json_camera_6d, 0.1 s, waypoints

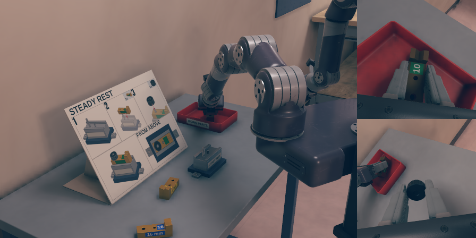R 382 -78 1664, -40 26 88, 91 17 37, 31. L 127 -32 1846, 4 32 95, 100 1 -5, 30. Base. Camera 756, 0 -91 -40
{"right": {"position": [0.382, -0.078, 1.664], "rotation": [0.056, -0.948, 0.312, 0.914, 0.175, 0.367], "gripper": 0.031}, "left": {"position": [0.127, -0.032, 1.846], "rotation": [0.029, -0.949, 0.315, 0.999, 0.015, -0.046], "gripper": 0.030}, "base": [0.000, 0.000, 0.000]}

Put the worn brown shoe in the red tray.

{"right": {"position": [0.381, -0.079, 1.663], "rotation": [0.056, -0.949, 0.311, 0.914, 0.174, 0.367], "gripper": 0.000}, "left": {"position": [0.127, -0.026, 1.848], "rotation": [0.029, -0.949, 0.313, 0.999, 0.017, -0.043], "gripper": 0.000}, "base": [0.000, 0.000, 0.000]}
